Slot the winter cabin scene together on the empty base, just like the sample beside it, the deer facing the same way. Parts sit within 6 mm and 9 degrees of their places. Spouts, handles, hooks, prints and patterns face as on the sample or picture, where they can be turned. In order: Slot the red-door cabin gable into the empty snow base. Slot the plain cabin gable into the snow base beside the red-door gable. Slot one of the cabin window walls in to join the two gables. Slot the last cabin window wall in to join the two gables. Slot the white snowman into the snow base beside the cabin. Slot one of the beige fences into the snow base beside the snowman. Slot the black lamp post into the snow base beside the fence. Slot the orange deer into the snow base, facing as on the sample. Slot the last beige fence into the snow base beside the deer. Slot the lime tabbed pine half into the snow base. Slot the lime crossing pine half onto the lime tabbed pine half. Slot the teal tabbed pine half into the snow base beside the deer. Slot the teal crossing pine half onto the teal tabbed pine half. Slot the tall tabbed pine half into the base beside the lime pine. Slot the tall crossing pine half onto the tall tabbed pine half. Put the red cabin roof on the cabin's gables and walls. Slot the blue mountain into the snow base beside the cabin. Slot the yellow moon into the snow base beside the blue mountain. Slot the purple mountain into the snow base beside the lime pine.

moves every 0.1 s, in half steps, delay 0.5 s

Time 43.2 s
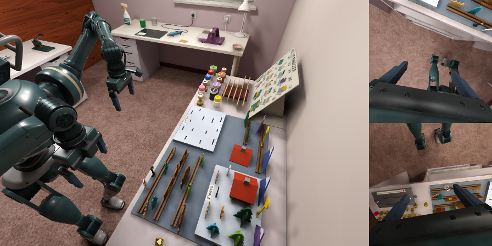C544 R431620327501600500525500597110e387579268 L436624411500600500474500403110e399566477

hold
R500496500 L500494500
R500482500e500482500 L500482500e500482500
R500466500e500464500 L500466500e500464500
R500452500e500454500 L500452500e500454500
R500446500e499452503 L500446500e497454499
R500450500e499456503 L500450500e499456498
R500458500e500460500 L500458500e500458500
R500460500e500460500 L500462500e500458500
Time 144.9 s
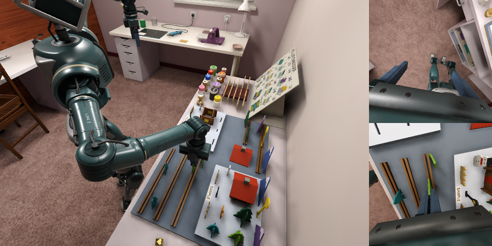C544 R512661363501600500595499468003e452592319 L428603523500600500541500409110e358544551

R518500587500502500500e552486562
R513508560
R506512534
R503510512
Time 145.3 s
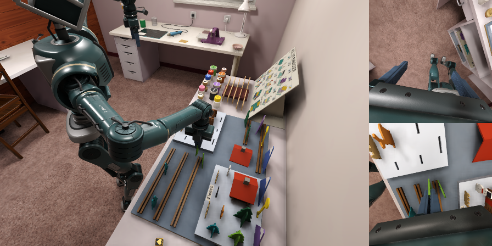C544 R517660385501600501594500466003e467589331 L428603523500600500541500409110e358544551

hold
R500500500
hold
hold
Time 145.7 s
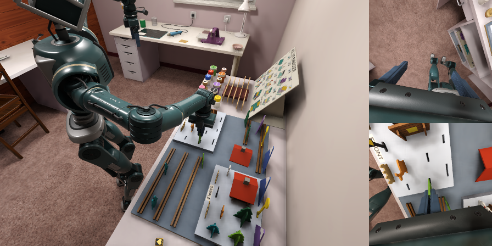C544 R520662399500600500594500465003e475587341 L428603523500600500541500409110e358545551

hold
hold
hold
R501500497
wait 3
R503506501500502500500
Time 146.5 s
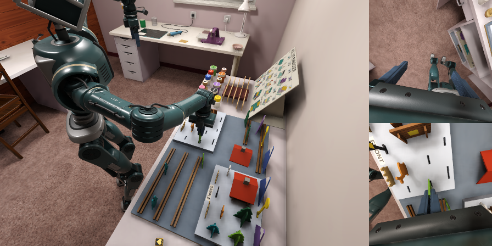C544 R520662399501600501594500465003e476587342 L428603523500600500541500409110e358545551

R504512502
R502518503
R501518502
R500518500
R499522498
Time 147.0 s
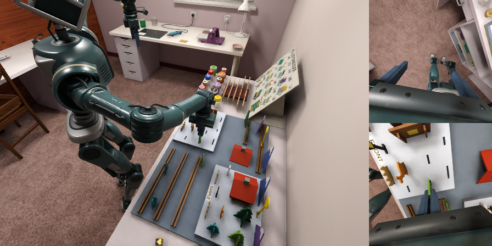C544 R520662399501600501593500464003e476588342 L428603523500600500541500409110e358545551

R499526498
R499526498
hold
hold
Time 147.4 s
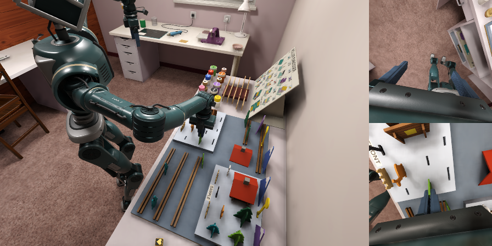C544 R521666400501600501593499464003e476589343 L428603523500600500541500409110e358545551

R500524496501500502500
hold
hold
R499514498
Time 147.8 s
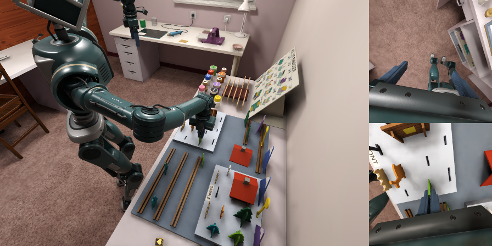C544 R521667400501600501593499464003e477589343 L428603523500600500541500409110e358544551

R500504500500500500516
R500502500
hold
hold
hold
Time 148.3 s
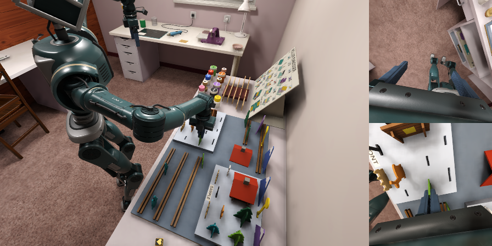C544 R521667400501600501593499464003e476589343 L428603523500600500541500409110e358545551

hold
R500484500
R499466498
R502452492500498500500
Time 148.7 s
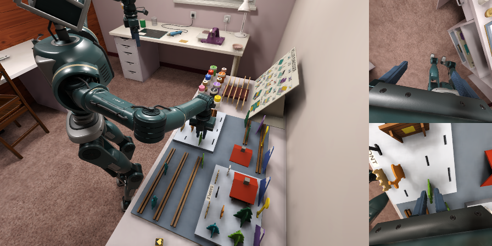C544 R521667400501600501593499464019e476589343 L428603523500600500541500409110e358545551

R502452480500494500500
R503458456500488500500
R502470431499480503500
R503484414499476503500
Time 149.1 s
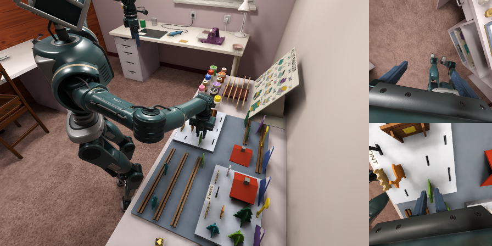C544 R521665400501600501593499464019e476588342 L429603523500600500541500409110e358545551

R503498409500474500500
R505510415500476500500
R503518428500480500500
R502524454500488500500
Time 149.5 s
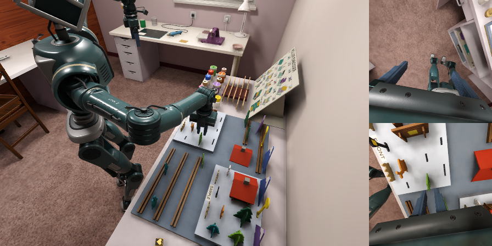C544 R521656393501600501595499470019e471587336 L428603523500600500541500409110e358545551

R501524478500494500500
R500516493
hold
hold
